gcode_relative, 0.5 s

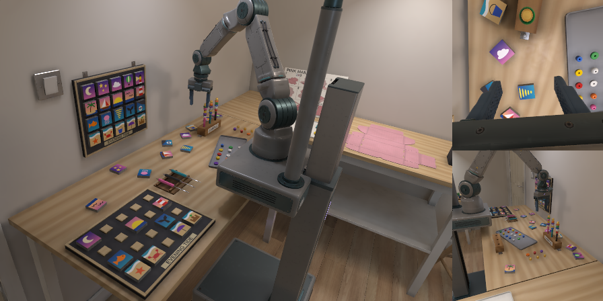R 519 -187 1003, 0 0 -100, -96 -27 0, 70. Base. Camera -259 1006 1536, 40 -78 -48, -86 -50 9

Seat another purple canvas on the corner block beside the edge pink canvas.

G91 G1 X49.9 Y-127.4 Z17.1 A0.0 B0.3 C3.7 S70.4
